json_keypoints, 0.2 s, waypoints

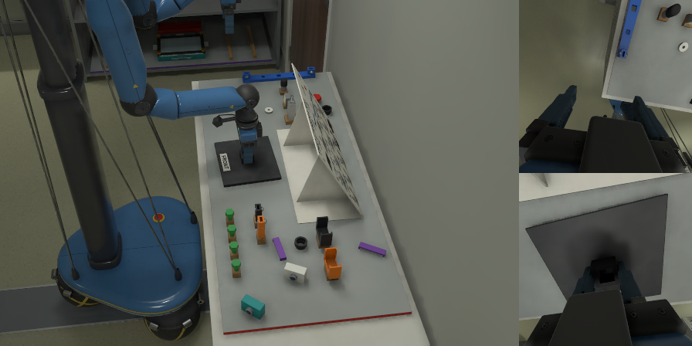R 415 -128 45, -1 0 -100, 4 -100 0, 41. L 410 354 232, 0 0 -100, 0 -100 0, 94. Base. Camera 257 -1551 1348, 10 71 -70, 99 -13 0
{"right": {"points": [416.0, -128.0, 164.6, 414.2, -97.8, 44.6, 416.4, -158.4, 44.6]}, "left": {"points": [409.9, 354.0, 352.4, 409.8, 297.1, 232.4, 409.9, 411.1, 232.5]}, "base": [0.0, 0.0, 0.000]}

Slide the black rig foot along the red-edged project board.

{"right": {"points": [416.0, -127.8, 163.4, 414.7, -91.9, 43.4, 416.0, -163.8, 43.4]}, "left": {"points": [410.7, 354.4, 352.2, 410.5, 297.4, 232.2, 410.6, 411.4, 232.2]}}
